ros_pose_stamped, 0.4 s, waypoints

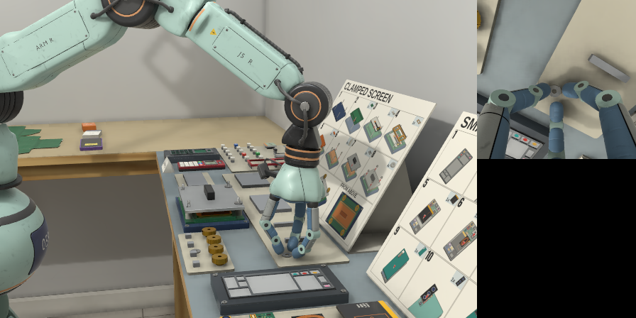R 516 -273 21, -12 0 -99, 99 -2 -12, 19, tips 0 -17 147, 15 8 146, -15 9 146. Base. Camera 250 -1191 410, 18 95 -24, 98 -19 -1
pose: {position: {x: 0.5158, y: -0.2732, z: 0.0214}, orientation: {x: -0.714, y: -0.698, z: 0.043, w: 0.040}}
gripper: {position: 0.0186}
thumb: {thumb_x: 0.0000, thumb_y: -0.0172, thumb_z: 0.1465}
index: {index_x: 0.0151, index_y: 0.0083, index_z: 0.1463}
middle: {middle_x: -0.0152, middle_y: 0.0088, middle_z: 0.1461}
base: {forward: 0.0000, left: 0.0000, turn_left: 0.000}

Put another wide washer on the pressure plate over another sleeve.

pose: {position: {x: 0.5162, y: -0.2731, z: 0.0205}, orientation: {x: -0.715, y: -0.699, z: 0.003, w: 0.002}}
gripper: {position: 0.0189}
thumb: {thumb_x: 0.0000, thumb_y: -0.0173, thumb_z: 0.1465}
index: {index_x: 0.0149, index_y: 0.0091, index_z: 0.1466}
middle: {middle_x: -0.0153, middle_y: 0.0089, middle_z: 0.1461}
base: {forward: 0.0000, left: -0.0001, turn_left: 0.000}
